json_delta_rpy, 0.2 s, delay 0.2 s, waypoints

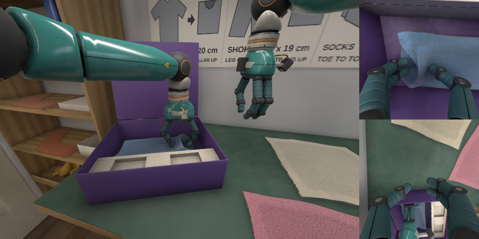R 525 -185 153, 0 0 -100, -100 -9 0, 31, tips 0 -25 145, 12 23 146, -12 23 146. L 553 -2 29, 1 -3 -100, -12 99 -3, 42, tips 0 30 146, 12 -29 147, -12 -29 146. Base. Head 0 24. Camera 200 0 271, 91 0 -41, 0 -100 0

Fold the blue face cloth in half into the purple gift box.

{"right": {"position": {"x": 0.0, "y": 0.1, "z": -0.2}, "rotation": {"roll": 0.0, "pitch": 0.1, "yaw": 0.0}, "grip": 0.25, "thumb": {"thumb_x": 0.0, "thumb_y": -0.2, "thumb_z": 0.0}, "index": {"index_x": 0.0, "index_y": 0.1, "index_z": -0.1}, "middle": {"middle_x": 0.0, "middle_y": 1.2, "middle_z": 0.2}}, "left": {"position": {"x": 0.1, "y": 0.2, "z": 0.0}, "grip": 0.23, "thumb": {"thumb_x": 0.0, "thumb_y": -7.0, "thumb_z": 0.0}, "index": {"index_x": 0.0, "index_y": 7.0, "index_z": 0.0}, "middle": {"middle_x": 0.0, "middle_y": 7.0, "middle_z": 0.0}}, "head": {"pan": 0.5, "tilt": 0.0}}
